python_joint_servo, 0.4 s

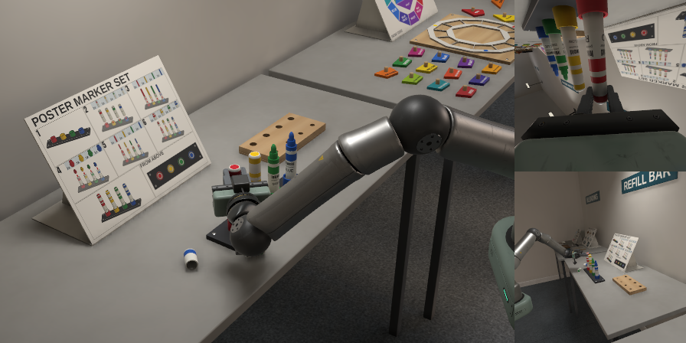R joints -27 58 -19 80 -76 81 -46, 684 -54 929, 23 -97 0, 97 23 0, 25. Torso joints 430. Base. Camera 529 1259 1712, 7 -86 -51, -100 -7 -1
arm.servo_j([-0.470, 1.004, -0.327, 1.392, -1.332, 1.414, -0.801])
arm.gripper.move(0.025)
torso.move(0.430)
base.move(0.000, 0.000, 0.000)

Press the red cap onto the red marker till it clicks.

arm.servo_j([-0.471, 1.008, -0.326, 1.390, -1.331, 1.415, -0.799])
arm.gripper.move(0.044)
